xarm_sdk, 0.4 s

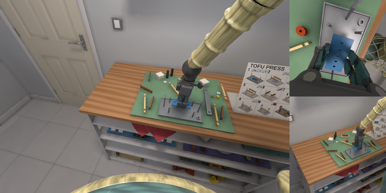R 665 -188 84, 0 0 -100, -97 23 0, 54. Base. Camera 131 3 641, 72 3 -70, 5 -100 0
arm.set_servo_cartesian([664.5, -188.4, 84.0, -179.8, 0.1, -103.2])
arm.set_gripper_position(412)
base.move(0.0, 0.0, 0.0)

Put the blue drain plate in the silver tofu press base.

arm.set_servo_cartesian([660.5, -190.8, 54.0, -179.6, -0.3, -100.5])
arm.set_gripper_position(338)
base.move(0.2, 0.0, 0.0)
